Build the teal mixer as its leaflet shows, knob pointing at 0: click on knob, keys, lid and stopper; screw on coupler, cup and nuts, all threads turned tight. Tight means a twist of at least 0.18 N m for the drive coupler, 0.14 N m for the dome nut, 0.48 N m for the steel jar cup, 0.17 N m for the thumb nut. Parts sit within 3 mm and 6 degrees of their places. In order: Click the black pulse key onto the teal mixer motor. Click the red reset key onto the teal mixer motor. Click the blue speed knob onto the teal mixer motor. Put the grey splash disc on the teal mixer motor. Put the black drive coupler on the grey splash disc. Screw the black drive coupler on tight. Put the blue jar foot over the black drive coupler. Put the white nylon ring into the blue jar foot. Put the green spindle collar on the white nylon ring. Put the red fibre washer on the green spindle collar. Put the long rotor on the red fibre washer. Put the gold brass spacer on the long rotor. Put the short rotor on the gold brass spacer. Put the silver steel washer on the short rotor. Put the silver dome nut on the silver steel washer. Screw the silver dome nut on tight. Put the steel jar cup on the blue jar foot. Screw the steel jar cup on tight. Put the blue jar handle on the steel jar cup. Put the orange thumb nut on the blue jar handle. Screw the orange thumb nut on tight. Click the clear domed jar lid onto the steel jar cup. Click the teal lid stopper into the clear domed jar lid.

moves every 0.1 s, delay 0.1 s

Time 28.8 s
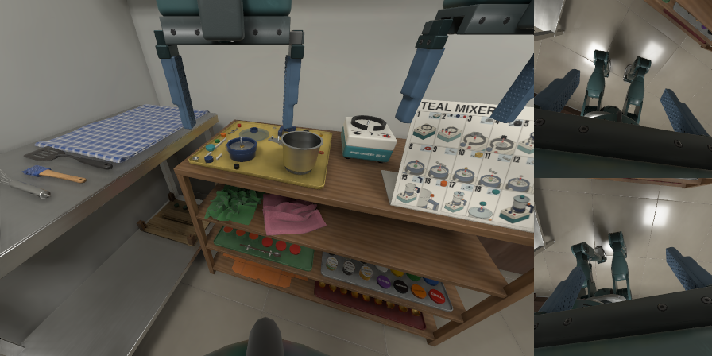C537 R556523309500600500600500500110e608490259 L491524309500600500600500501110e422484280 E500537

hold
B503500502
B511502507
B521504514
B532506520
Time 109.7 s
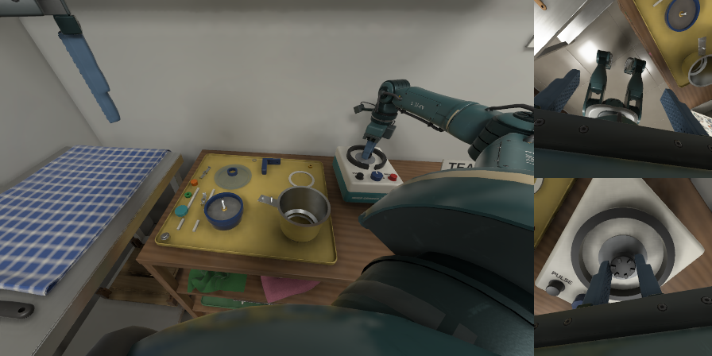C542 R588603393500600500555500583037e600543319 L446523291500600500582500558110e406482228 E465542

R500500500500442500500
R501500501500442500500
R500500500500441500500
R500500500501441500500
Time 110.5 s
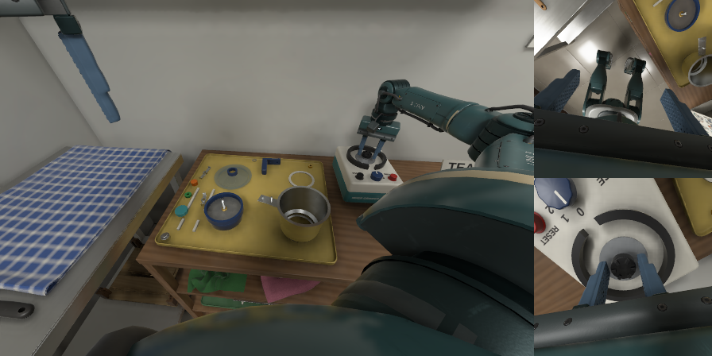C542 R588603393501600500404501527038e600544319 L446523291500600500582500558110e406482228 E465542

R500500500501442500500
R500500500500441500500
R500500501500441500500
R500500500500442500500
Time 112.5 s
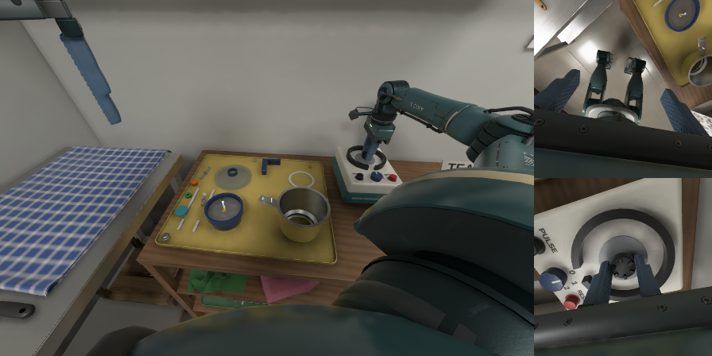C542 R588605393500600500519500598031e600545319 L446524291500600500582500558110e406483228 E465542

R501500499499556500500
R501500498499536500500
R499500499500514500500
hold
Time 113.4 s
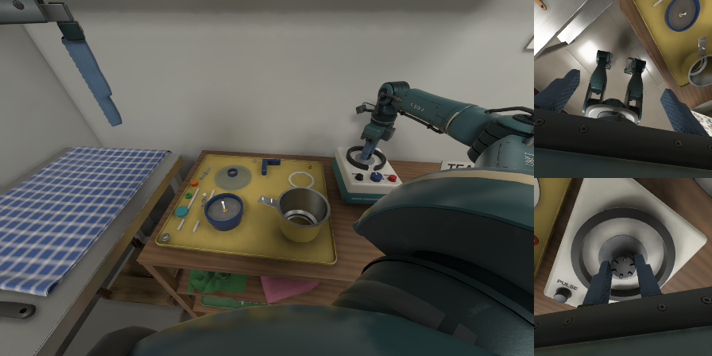C542 R588605393499600500574500567040e600544318 L446524291500600500582500558110e406483228 E465542

hold
R500498500
R500490500
R498481499500498500484
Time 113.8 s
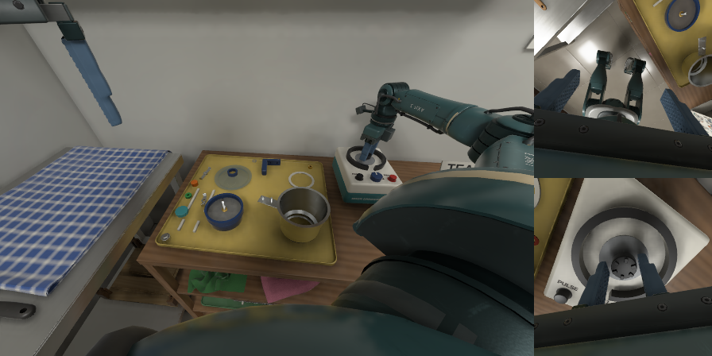C542 R588605393499600500574500567040e600544318 L446524291500600500582500558110e406483228 E465542

R490478496500492500500
R477480491499485500500
R464486487500478500500
R453495483500473500500
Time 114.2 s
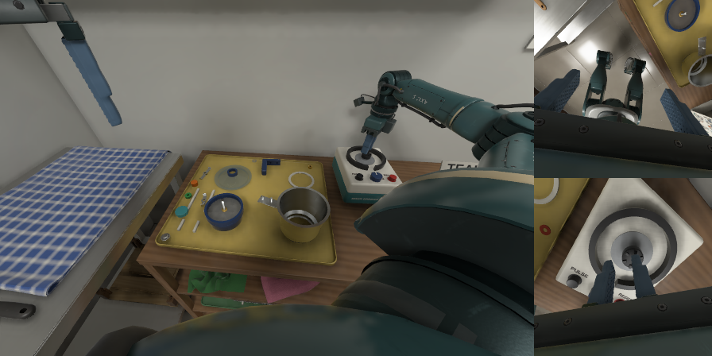C542 R583596391500600500566500575024e601543318 L446524291500600500582500558110e406483228 E465542

R447501480500470500500
R445502480500469500500
R444503480500469500500
R444503480499469500500
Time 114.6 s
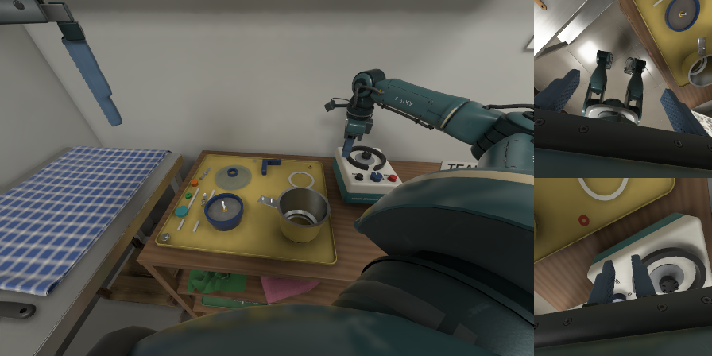C542 R560595383500600500527500596024e600543318 L446524291500600500582500558110e406483228 E465542

R445503480499470500500
R445503480500470500500
R445504480500469500500
R444504480500469500500e472513519
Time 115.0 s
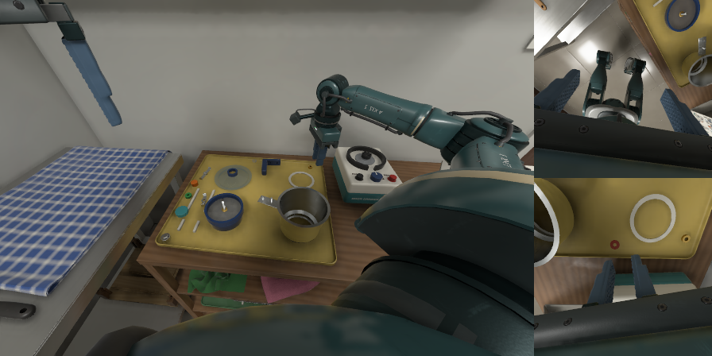C542 R536597373500600500480500598024e593549325 L446524291500600500582500558110e406483228 E465542

R444503480500469500500e467511520
R445503480500470500500
R445503480499470501500
R445503481499469500500
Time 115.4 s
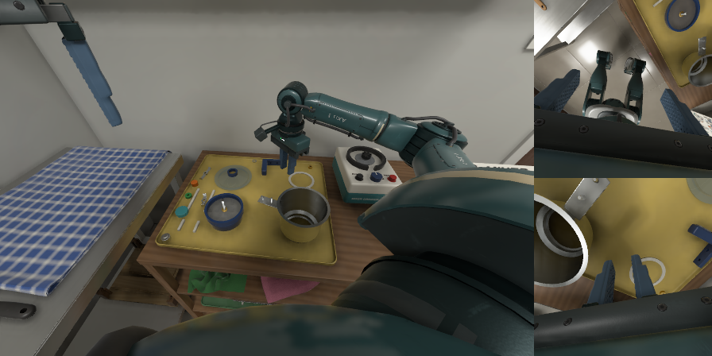C542 R511598364501600500437500578024e579555334 L446524291500600500582500558110e406483228 E465542

R444503481500469500500
R444504480500470501500
R445505480500470501500
R448507481500470500500
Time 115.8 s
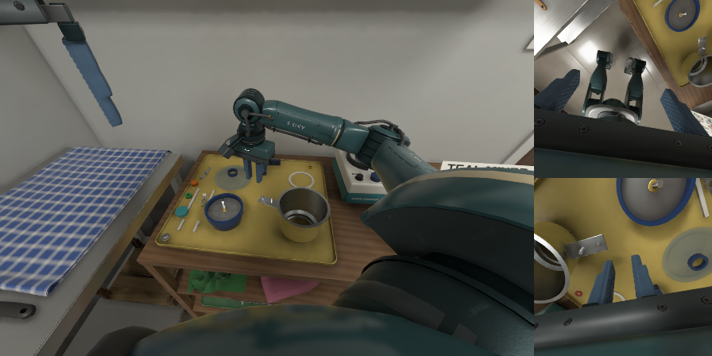C542 R486599355501600500408501540024e558560340 L446524291500600500582500558110e406483228 E465542

R456512484500474500500
R468517488500480501500
R483517494500488501500
R495515498
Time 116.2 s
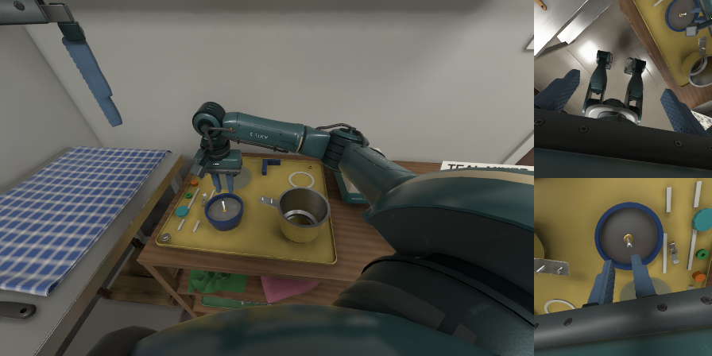C542 R466605348501600500400501499024e540563340 L446524291500600500582500558110e406483228 E465542

R500509500
hold
hold
hold
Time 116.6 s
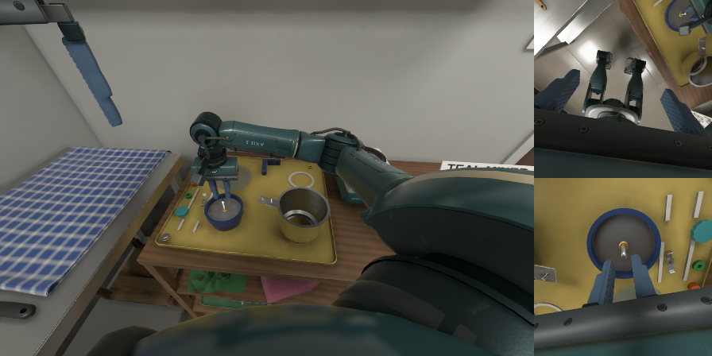C542 R466609348501600500400501497024e540564340 L446524291500600500582500558110e406483228 E465542

R499507499500506500500
R498514498500513500500
R499520498500518500500
R500521499500519501500
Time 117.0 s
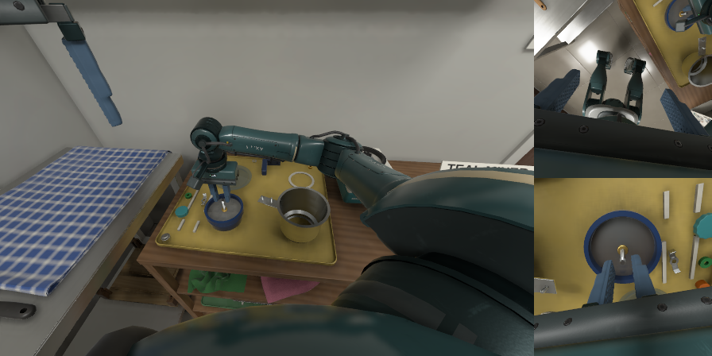C542 R465614347501600500401501514024e540567339 L446524291500600500582500558110e406483228 E465542

R500517500500516501500
R500512501501511500476
R500506500500505500500
R500502500500502500500
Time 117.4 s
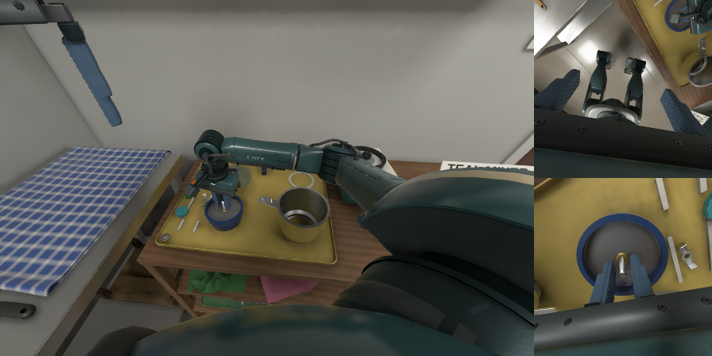C542 R465620347500600500405500531016e540569338 L446524291500600500582500558110e406483228 E465542

hold
hold
hold
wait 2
R500489500
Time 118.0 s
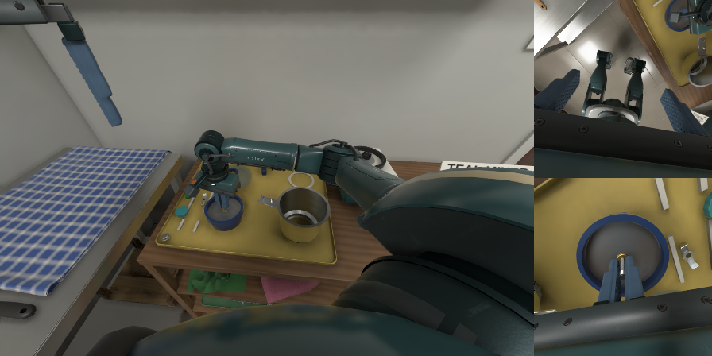C542 R465620347500600500405500532007e540570338 L446524291500600500582500558110e406483228 E465542

R501477500500498500500
R504463501500488500500
R509454503500477500500
R520452507500470500500e517470509
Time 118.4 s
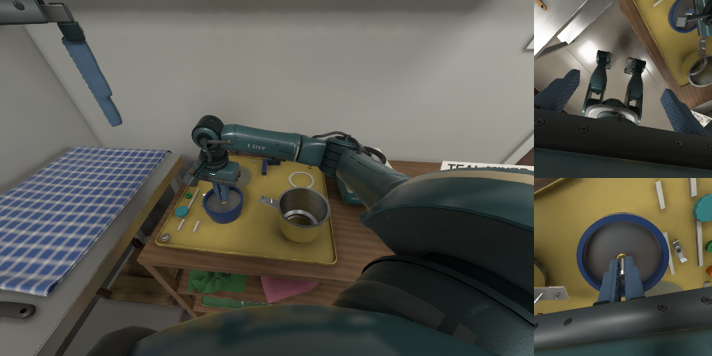C542 R466608348500600500402500520007e541566339 L446524291500600500582500558110e406483228 E465542

R531456511500467500500e528465508
R540464514500467500500
R546472517500467500500
R549480518500466500500
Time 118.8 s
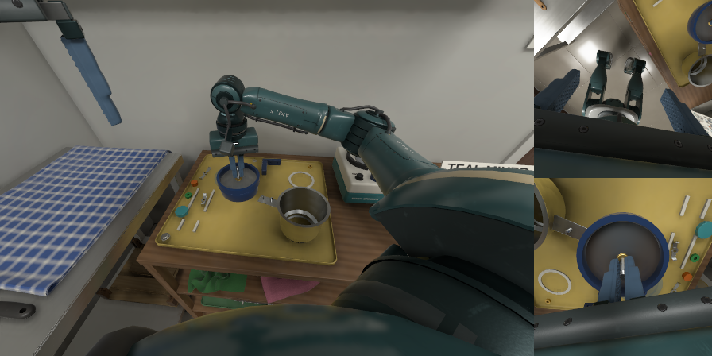C542 R484588354499600500406499465007e557551342 L446524291500600500582500558110e406483228 E465542

R551484519501466500500
R553488519501466500500
R553491519500466499500
R553494519500466499500
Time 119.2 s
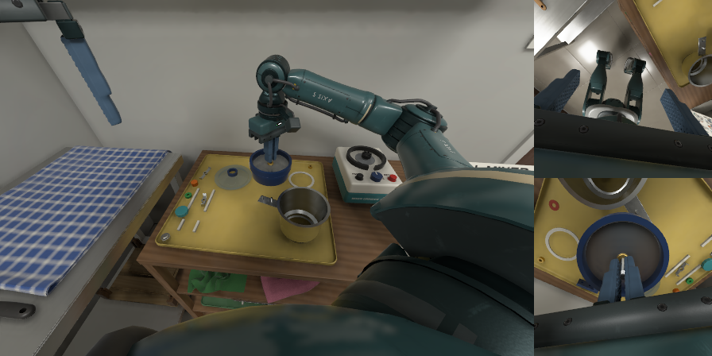C542 R504583362499600500432499427007e571548338 L446524291500600500582500558110e406483228 E465542

R553495520500466499500
R553494520500466500500
R553494520501465500500
R553495519501465499500
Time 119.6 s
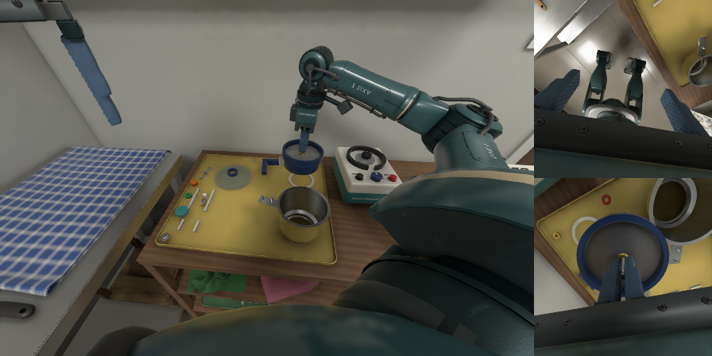C542 R528581371499600499477499403007e587545330 L446524291500600500582500558110e406483228 E465542

R553495519500466499500
R553494520500466500500
R553494520500466500500
R553495519501466499500
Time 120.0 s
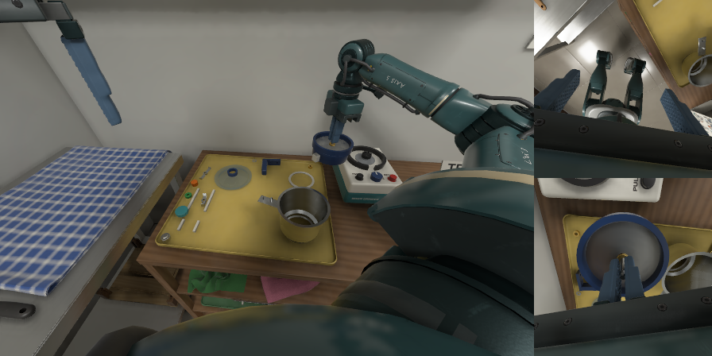C542 R551579379499600499528500404007e596542323 L446524291500600500582500558110e406483228 E465542

R553496519501465499500
R553497520500465499500
R552500519500466500500
R545507517501469500500
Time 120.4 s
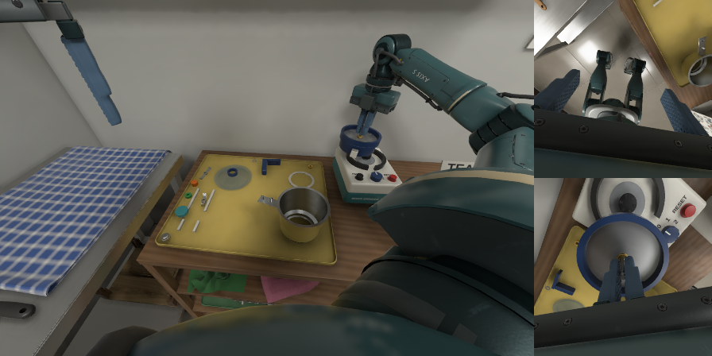C542 R575578388500600499572500431007e600541319 L446524291500600500582500558110e406483228 E465542

R535514514501474499500
R520516508500483499500
R506514503500491499500
R500508501
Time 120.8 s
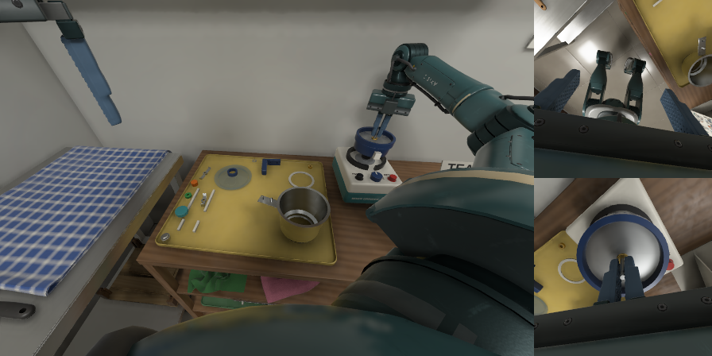C542 R588584393500600499591500459007e599541319 L446524291500600500582500558110e406482228 E465542

R499502500500499500500
hold
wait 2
R500500500
R499501500
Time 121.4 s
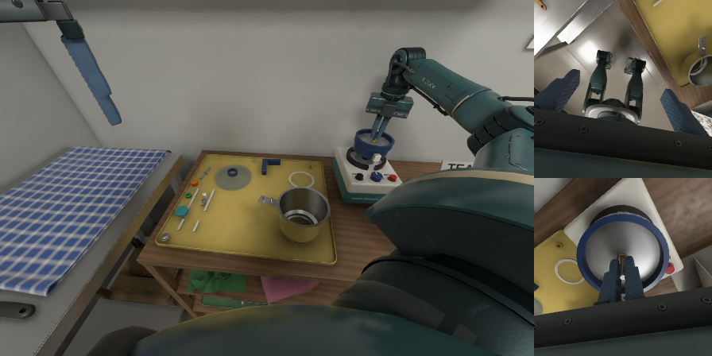C542 R588585393500600499591500459007e599542319 L446524291500600500582500558110e406482228 E465542

R498502500501500500500
R498504500
R500505500
R500505500
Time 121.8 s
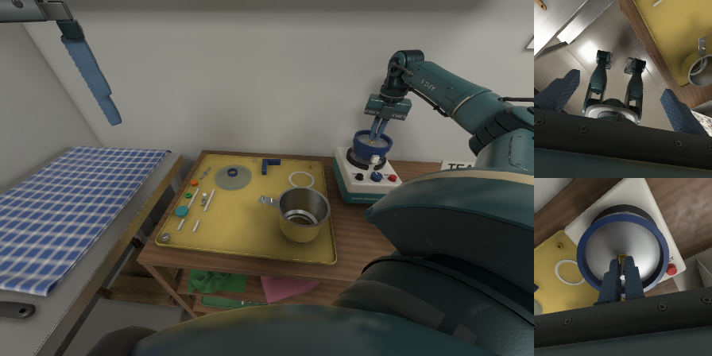C542 R588586393500600500591500460007e600542319 L446524291500600500582500558110e406482228 E465542

R500505500
R500504500
R500504500
R500505500
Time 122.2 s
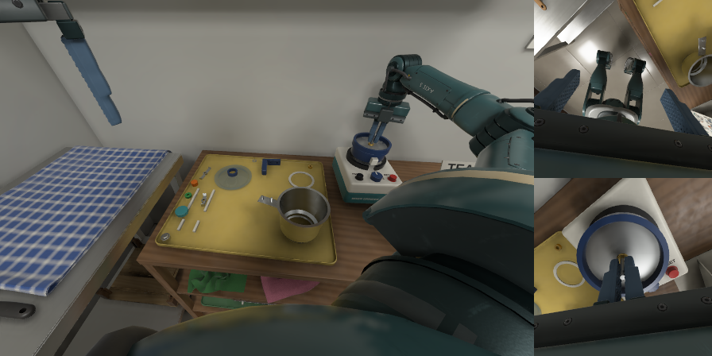C542 R588589393500600500591500460007e600542319 L446524291500600500582500558110e406482228 E465542

R500505500
R500505500
R500505499
R500505499
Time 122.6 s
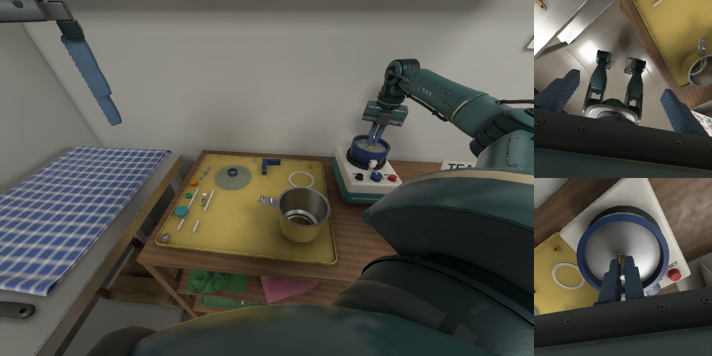C542 R588591393500600500591500459007e600542319 L446524291500600500582500558110e406482228 E465542

R500505500
R500505501
R500505500
R500504499
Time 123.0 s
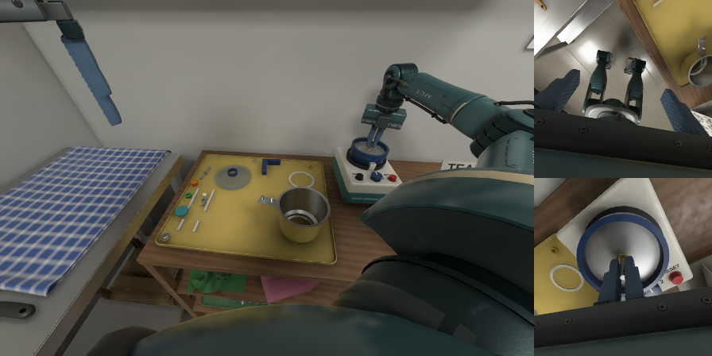C542 R588594393500600500591500459007e600542318 L446524291500600500582500558110e406482228 E465542

hold
hold
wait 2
R500500500500500500513
hold
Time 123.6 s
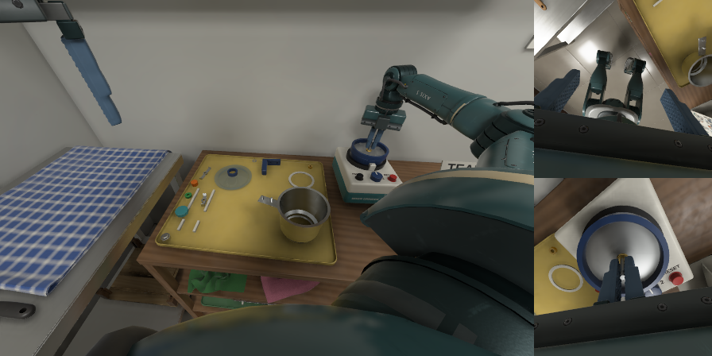C542 R588594393500600500591500460007e600542318 L446524291500600500582500558110e406482228 E465542

hold
hold
R500498500
R500490500
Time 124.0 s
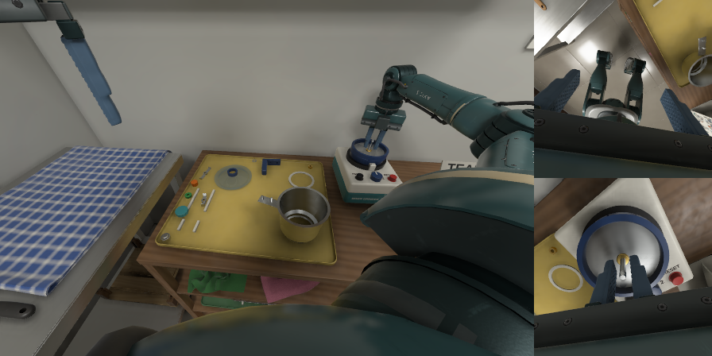C542 R588594393500600500591500459020e600542318 L446524291500600500582500558110e406483228 E465542

R500480500500500500533
R497472499
R492470499
R481482500
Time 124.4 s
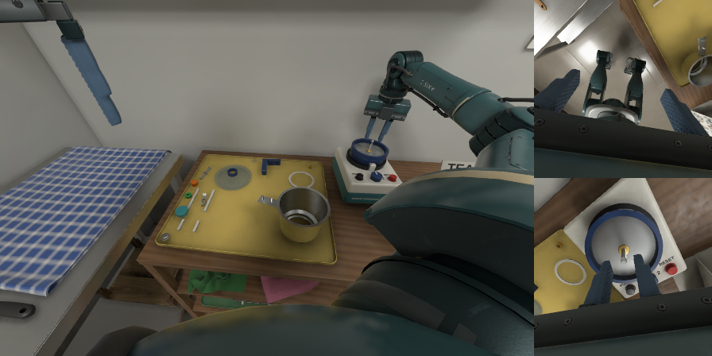C542 R586583393500600500591500459038e599542319 L446524291500600500582500558110e406482228 E465542

R469497500
R458510500500501500500e494502507
R451519500e491502509
R448525500500501501500
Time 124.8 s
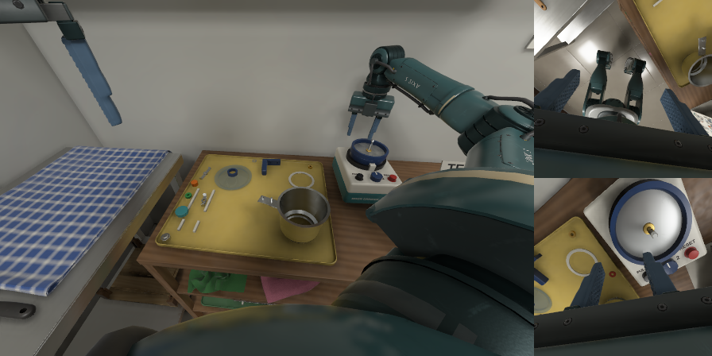C542 R569586393501600500591500459053e596543323 L446524291500600500582500558110e406483228 E465542

R449528500
R450530499500501500500
R452532499500501500500
R455536500
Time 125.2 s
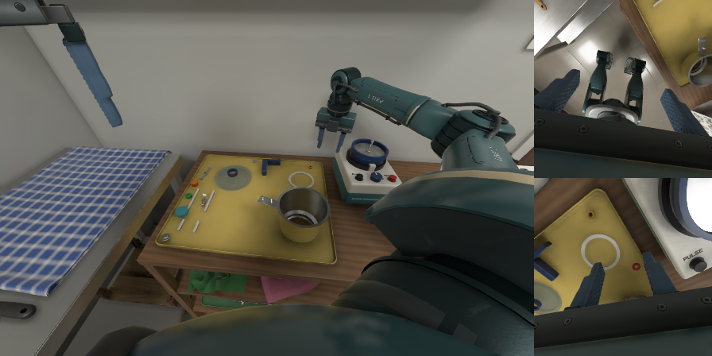C542 R549598392501600500590500457053e590546327 L446524291500600500582500558110e405483228 E465542

R460539500500501501500
R471540500
R483538500500501500500
R492529500
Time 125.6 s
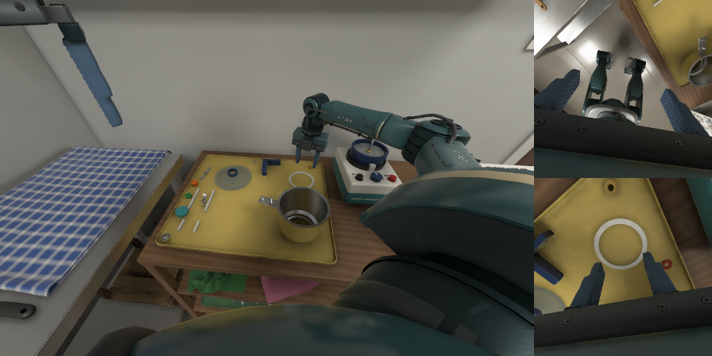C542 R534615392500600500590500456053e581553333 L446524291500600500582500558110e406483228 E465542

R498519500
R500509500
R500503500
hold
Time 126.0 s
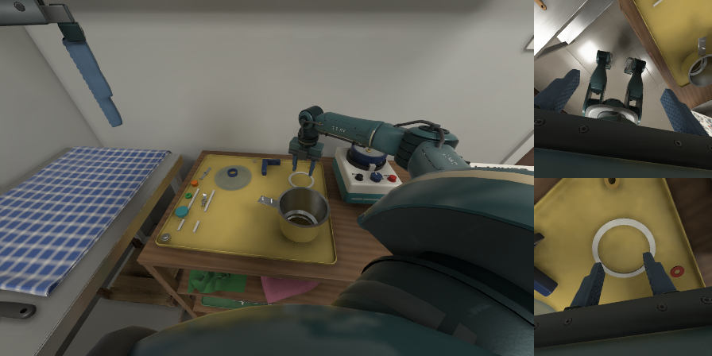C542 R532622392500600500590500456053e579556333 L446524291500600500582500558110e405483228 E465542

hold
R501513500
R501526499
R501527499
R501520500
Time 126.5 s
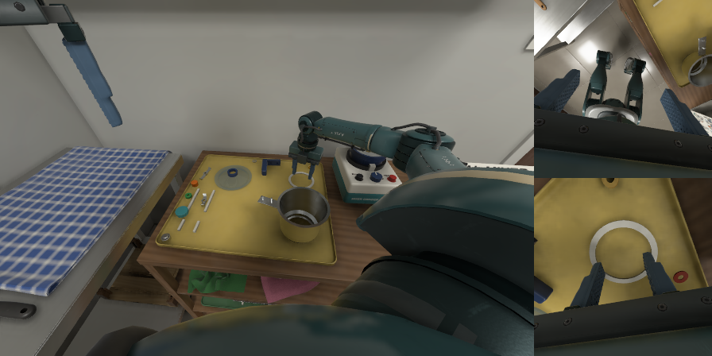C542 R533628392500600500590500456053e578558333 L446524291500600500582500558110e405483228 E465542

R500511500
hold
hold
hold
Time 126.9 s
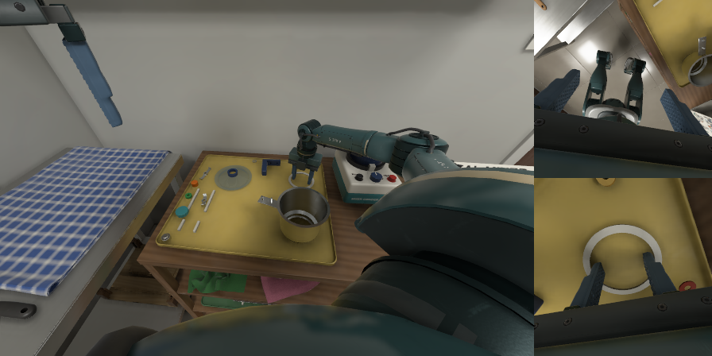C542 R533633392500600500590500456053e577560333 L446524291500600501582500558110e406483229 E465542

R500501500500500501519
hold
R501501500
hold
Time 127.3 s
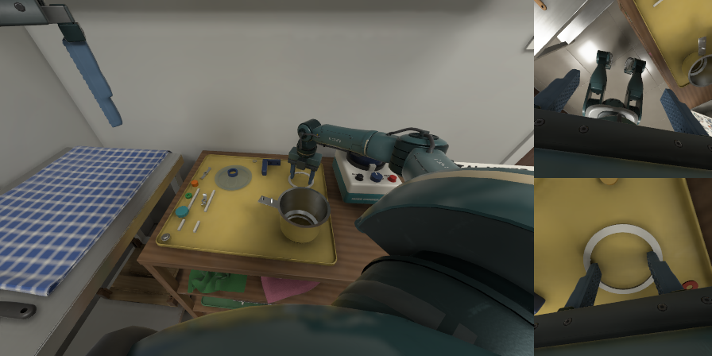C542 R533633392500600500590500456064e577560333 L446524291500600500582500558110e406483228 E465542

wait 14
R501500500
R500498500
R500488500
R500475500
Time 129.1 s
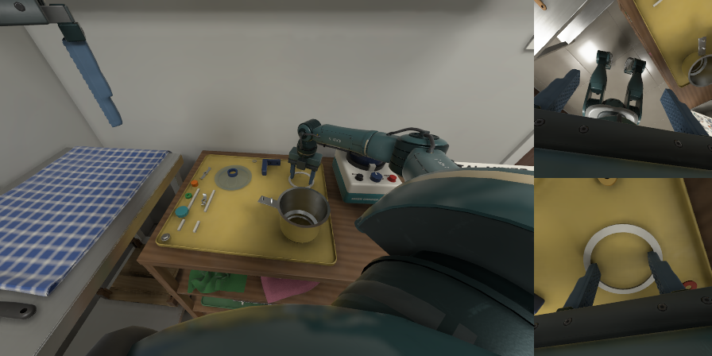C542 R533633392500600500590500456065e577560333 L446524291500600500582500558110e405483228 E465542

R504461500500501501500
R509451500500502500500
R519446500500502500500
R529447500500502500500
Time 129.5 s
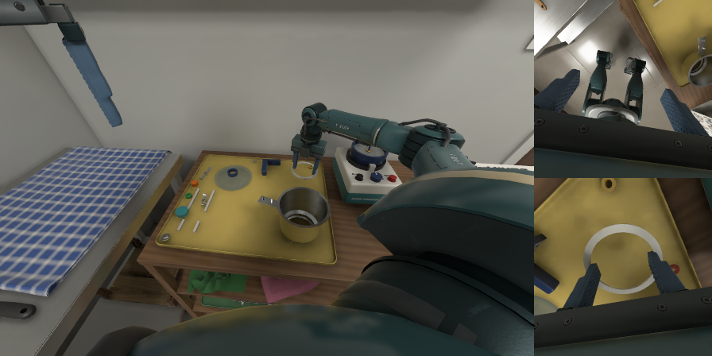C542 R535617392499600500589501455065e581554332 L446524291500600500582500558110e406483228 E465542

R538451501499503500500
R544456501499503500500
R549462501500502500500
R552466500500502500500
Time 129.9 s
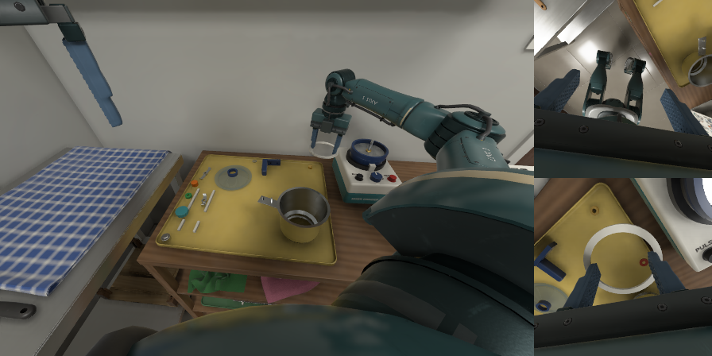C542 R553593392499600500587501451065e592545326 L446524291500600500582500558110e406483228 E465542

R554469501500503500500
R555474501500503500500
R551485501
R543499501500502499500
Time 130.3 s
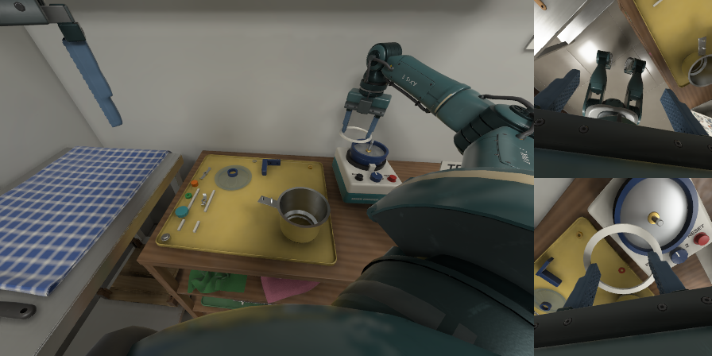C542 R574581393498600500585501448065e597542322 L446524291500600500582500558110e405483228 E465542

R528515501500502499500
R514528501
R505528501
R501521500
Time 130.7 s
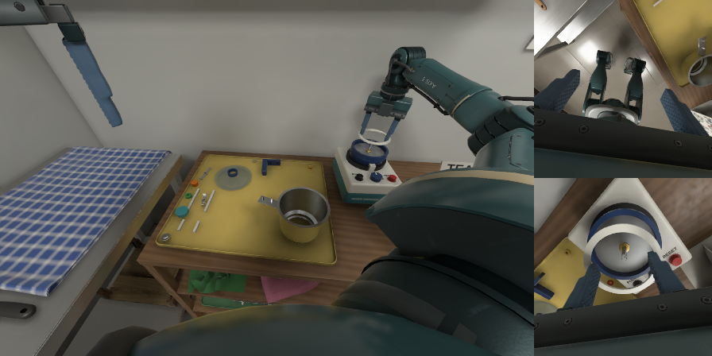C542 R588588393499600500584501446065e600542319 L446524291500600500582500558110e405483228 E465542

R500511500
hold
hold
hold
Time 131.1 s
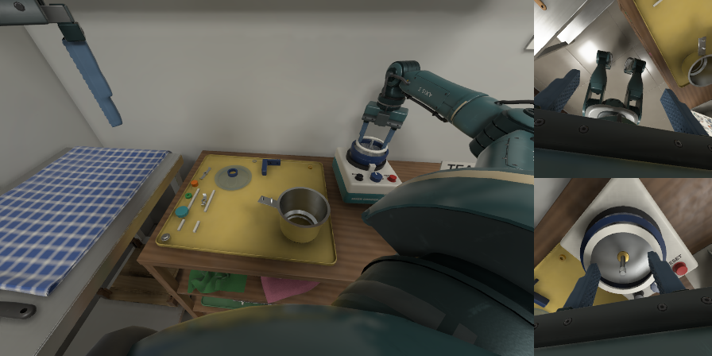C542 R588592393499600500584501446065e600542319 L446524291500600500582500558110e405483228 E465542

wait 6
R500501499
R499503499
R499505499
R499505499
R500505500
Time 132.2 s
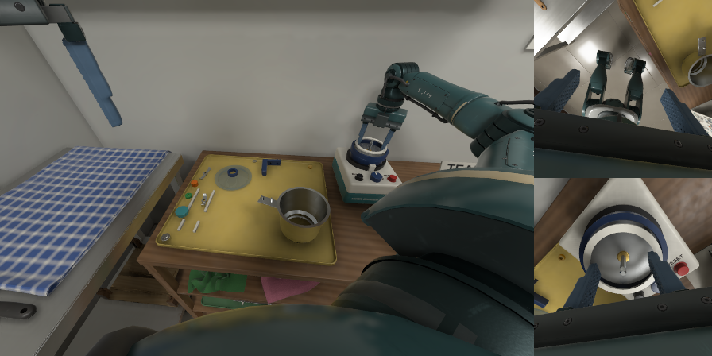C542 R588593393499600500584501446065e601542318 L446524291500600500582500558110e406483228 E465542

R500505500
R500506500
R500506500
R500506500
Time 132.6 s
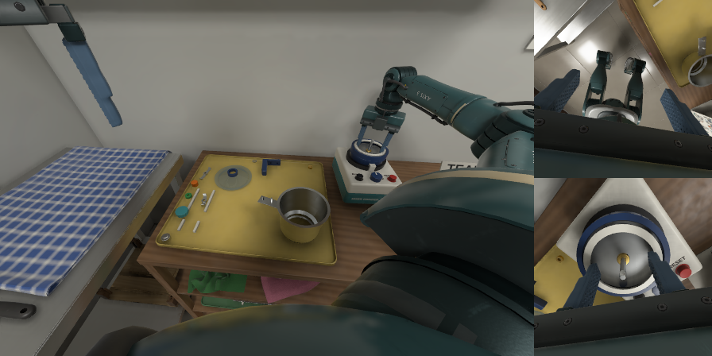C542 R588596393499600500584501446065e601542318 L446524291500600500582500558110e406483228 E465542

R500505500
R500505500
R500505500
hold
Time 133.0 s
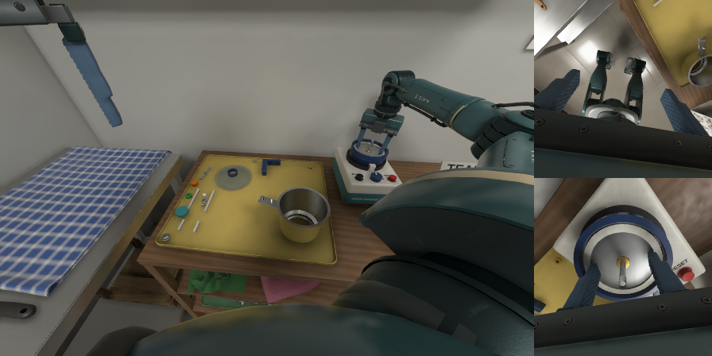C542 R588598393499600500584501446065e601543318 L446524291500600500582500558110e406483228 E465542

R500500500
hold
hold
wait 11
R500500500500500500490
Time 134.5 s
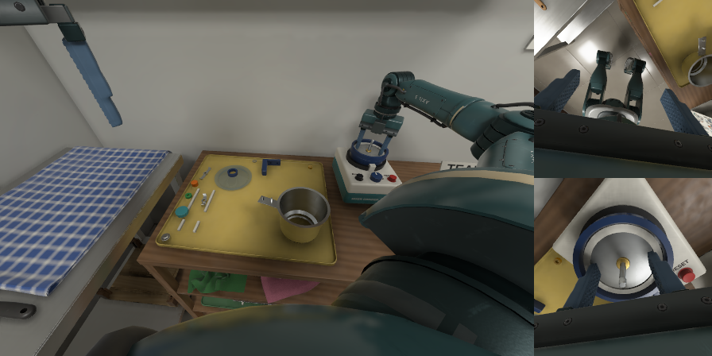C542 R588598393499600500584501446065e601543318 L446524291500600500582500558110e406483228 E465542

hold
hold
hold
R500498500
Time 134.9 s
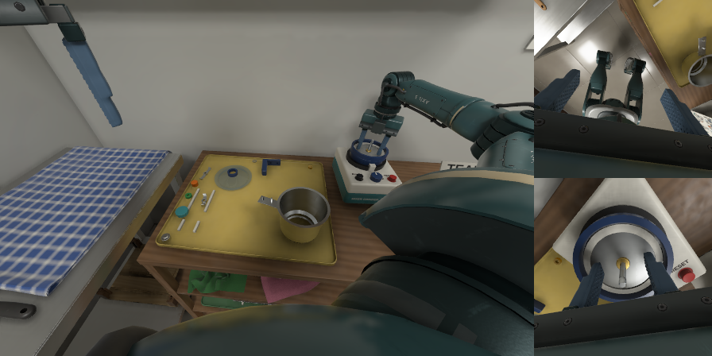C542 R588598393499600500584501446055e601543318 L446524291500600500582500558110e406483228 E465542

R500489500
R500479500
R499470500500501500500
R496468499500503500478
